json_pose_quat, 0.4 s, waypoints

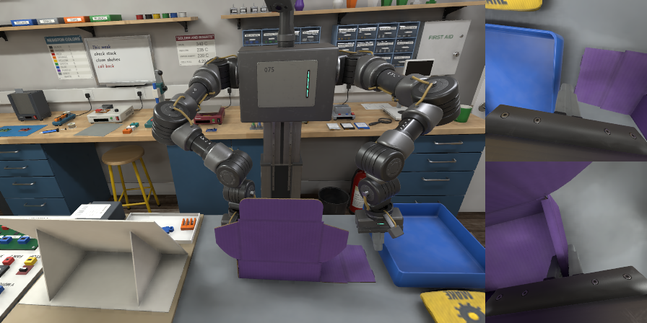R 547 -153 25, 15 0 -99, -2 -100 0, 9. L 554 244 68, -3 17 -98, -10 -98 -17, 0. Base. Camera 1164 -74 673, -88 -9 -47, -7 100 -5
{"right": {"position": [0.547, -0.153, 0.025], "rotation": [0.000, -0.997, 0.011, -0.075], "gripper": 0.009}, "left": {"position": [0.554, 0.244, 0.068], "rotation": [0.087, -0.995, 0.047, 0.018], "gripper": 0.000}, "base": [0.000, 0.000, 0.000]}

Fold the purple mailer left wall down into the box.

{"right": {"position": [0.547, -0.155, 0.016], "rotation": [-0.001, -0.997, 0.012, -0.072], "gripper": 0.006}, "left": {"position": [0.557, 0.241, 0.031], "rotation": [0.087, -0.995, 0.047, 0.019]}}
